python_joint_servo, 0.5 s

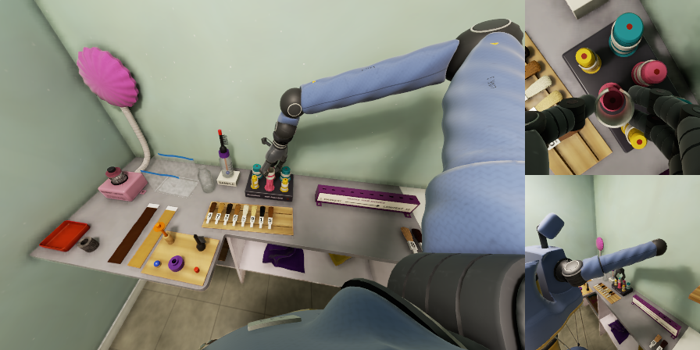R joints 114 51 -124 122 -59 -6 -140, 707 -269 182, 24 10 -96, 45 -89 2, 34, tips 0 -29 176, 15 27 178, -15 28 178. Torso joints 817. Head -19 44. Camera 134 -34 756, 68 -23 -70, -33 -95 0
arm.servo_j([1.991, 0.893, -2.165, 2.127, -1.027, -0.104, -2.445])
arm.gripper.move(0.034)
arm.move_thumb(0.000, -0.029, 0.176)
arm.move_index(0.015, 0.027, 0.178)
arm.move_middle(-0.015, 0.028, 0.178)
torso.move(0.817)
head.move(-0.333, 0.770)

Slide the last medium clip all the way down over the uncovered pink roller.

arm.servo_j([1.967, 0.890, -2.167, 2.121, -1.014, -0.125, -2.452])
arm.gripper.move(0.019)
arm.move_thumb(0.000, -0.010, 0.170)
arm.move_index(0.015, 0.013, 0.173)
arm.move_middle(-0.015, 0.013, 0.173)
